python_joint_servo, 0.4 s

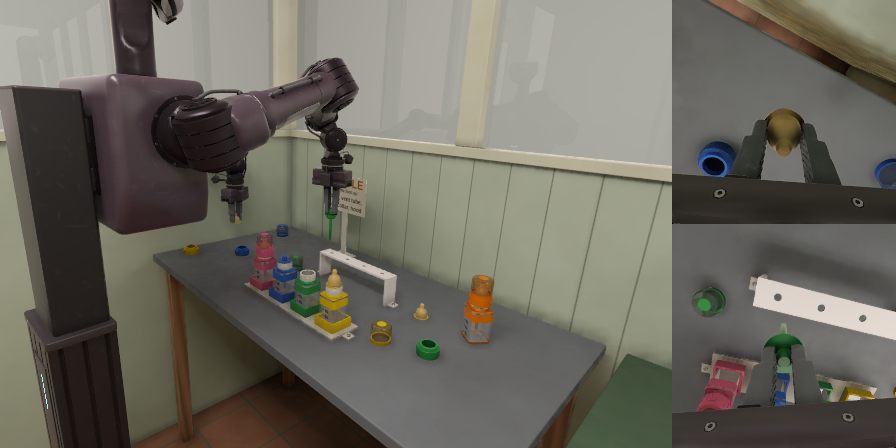R joints 111 3 -119 65 -73 30 -44, 579 -29 232, 0 0 -100, 25 -97 0, 13. L joints 99 45 -132 55 -63 25 -148, 570 469 101, -1 0 -100, 95 31 -1, 28. Torso joints 771. Base. Camera -276 -826 518, 71 65 -27, 68 -73 4
right.servo_j([1.935, 0.055, -2.080, 1.136, -1.273, 0.523, -0.760])
right.gripper.move(0.013)
left.servo_j([1.722, 0.777, -2.305, 0.954, -1.098, 0.436, -2.585])
left.gripper.move(0.028)
torso.move(0.771)
base.move(0.000, 0.000, 0.000)

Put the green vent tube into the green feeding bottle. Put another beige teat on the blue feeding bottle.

right.servo_j([2.060, 0.385, -2.032, 1.735, -1.236, 0.392, -0.515])
right.gripper.move(0.009)
left.servo_j([1.721, 0.777, -2.305, 0.952, -1.096, 0.438, -2.586])
left.gripper.move(0.024)
